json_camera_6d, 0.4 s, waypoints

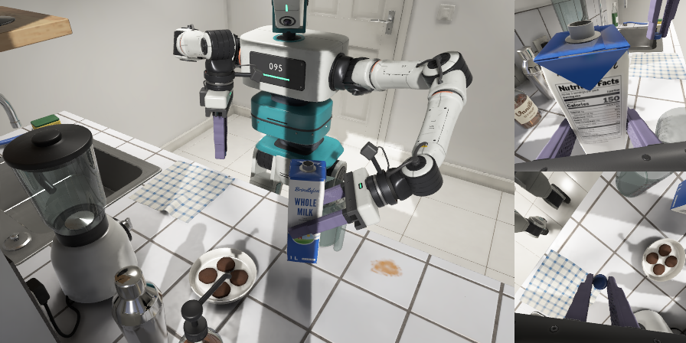R -91 -53 924, -3 85 53, -6 53 -85, 26. L 83 102 772, -84 37 39, 15 -54 83, 66. Camera 693, -2 -82 -57
{"right": {"position": [-0.091, -0.053, 0.924], "rotation": [0.997, 0.061, -0.037, -0.063, 0.527, -0.848], "gripper": 0.026}, "left": {"position": [0.083, 0.102, 0.772], "rotation": [-0.517, -0.756, -0.401, 0.150, -0.542, 0.827], "gripper": 0.066}}

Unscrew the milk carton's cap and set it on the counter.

{"right": {"position": [-0.088, 0.034, 0.987], "rotation": [0.883, 0.265, -0.388, -0.470, 0.498, -0.728], "gripper": 0.000}, "left": {"position": [0.128, 0.125, 0.760], "rotation": [-0.513, -0.744, -0.428, 0.133, -0.562, 0.817], "gripper": 0.061}}
